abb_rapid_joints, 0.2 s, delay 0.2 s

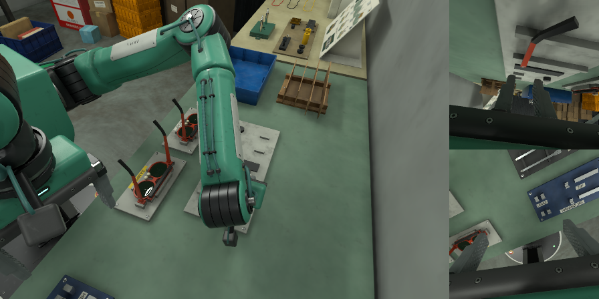R joints 129 19 -97 88 126 -97 69, 524 -30 1018, 0 0 -100, 0 -100 0, 110. L joints 119 24 -130 87 98 -115 -26, 604 309 843, -22 76 -61, -96 -28 -1, 26. Torso joints 374. Base. Camera 768 -49 1343, -38 58 -72, 81 58 5
T_ROB_R: MoveAbsJ [128.8,19.4,-97.5,88.2,126.1,-97.1,68.6], vmax, fine, tool0;
T_ROB_R: g_MoveTo 110.0;
T_ROB_L: MoveAbsJ [119.5,23.8,-129.6,87.5,98.0,-114.8,-25.7], vmax, fine, tool0;
T_ROB_L: g_MoveTo 25.9;
Set_torso [373.6];
Set_base [0.0,0.0,0.0];

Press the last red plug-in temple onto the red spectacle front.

T_ROB_L: MoveAbsJ [118.5,23.7,-129.7,87.4,97.5,-114.2,-25.1], vmax, fine, tool0;
Set_base [0.2,0.0,0.0];
